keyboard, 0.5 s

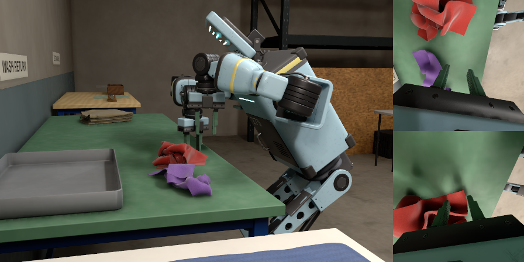R -11 312 1423, 0 100 0, 81 0 58, 41. L 31 203 1211, -1 100 0, 100 1 5, 42. Base. Camera 339, 0 17 99, 100 -1 0

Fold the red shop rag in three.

R> f6
